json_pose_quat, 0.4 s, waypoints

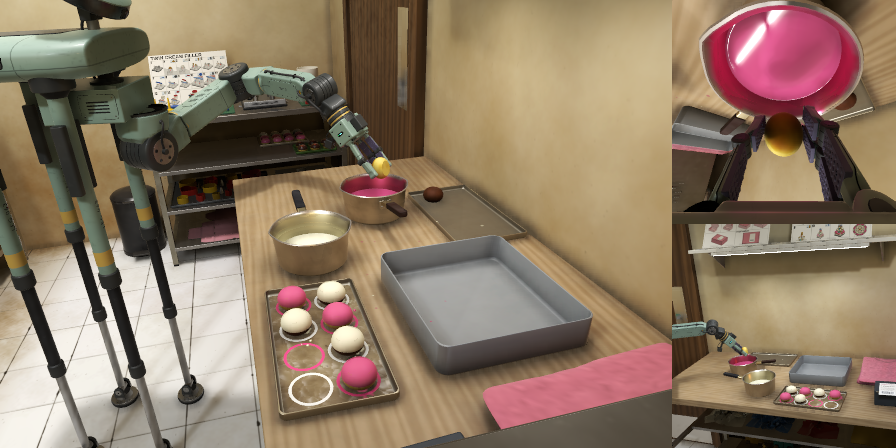R 822 -37 131, 56 -31 -77, 48 87 0, 47. Base. Camera 780 -1249 556, -5 90 -43, 100 3 -5
{"arm": {"position": [0.822, -0.037, 0.131], "rotation": [0.331, 0.235, 0.910, -0.086], "gripper": 0.047}, "base": [0.000, 0.000, 0.000]}

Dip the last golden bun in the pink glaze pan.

{"arm": {"position": [0.832, -0.043, 0.090], "rotation": [0.397, 0.228, 0.883, -0.103], "gripper": 0.046}}
